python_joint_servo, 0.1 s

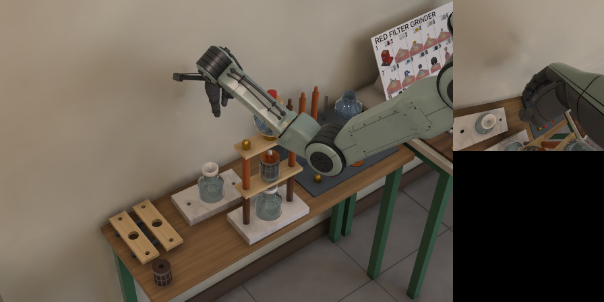R joints -11 35 82 -34 -98 56, 739 27 363, 0 0 -100, 58 -82 0, 28, tips 20 33 148, 31 80 150, 8 80 150, -13 48 80. Torso joints 770. Base. Camera -292 994 1509, 53 -51 -68, -71 -71 -2
arm.servo_j([-0.199, 0.606, 1.437, -0.590, -1.717, 0.970])
arm.gripper.move(0.028)
arm.move_thumb(0.020, 0.033, 0.148)
arm.move_index(0.031, 0.080, 0.150)
arm.move_middle(0.008, 0.080, 0.150)
arm.move_ring(-0.013, 0.048, 0.080)
torso.move(0.770)
base.move(0.000, 0.000, 0.000)

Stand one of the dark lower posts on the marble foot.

arm.servo_j([-0.124, 0.545, 1.533, -0.574, -1.719, 0.908])
arm.gripper.move(0.025)
arm.move_thumb(0.020, 0.032, 0.148)
arm.move_index(0.031, 0.081, 0.150)
arm.move_middle(0.008, 0.080, 0.151)
arm.move_ring(-0.013, 0.048, 0.081)
